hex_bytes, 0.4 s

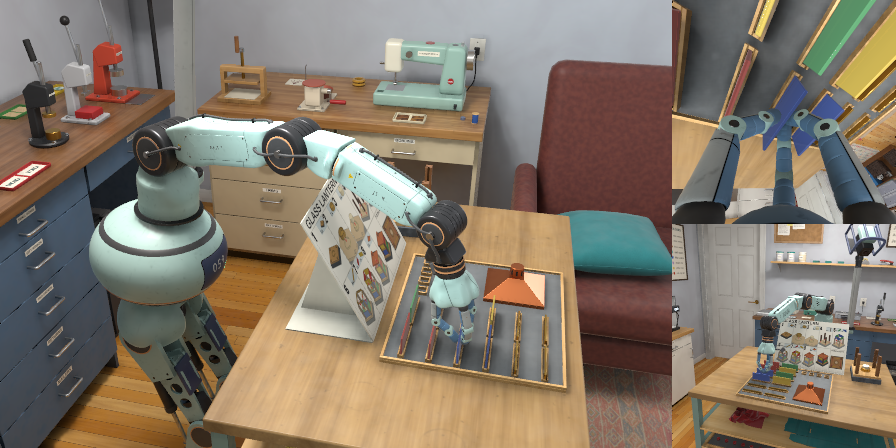R 250 872 1141, 22 97 -5, 94 -23 -25, 2, tips 0 -12 147, 6 4 147, -7 4 147. Base. Camera 1780, 0 48 88, 100 0 0

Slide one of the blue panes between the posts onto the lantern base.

8098336EA800800800FFF80081C7F37D97E17E482B7EC7E7800800800
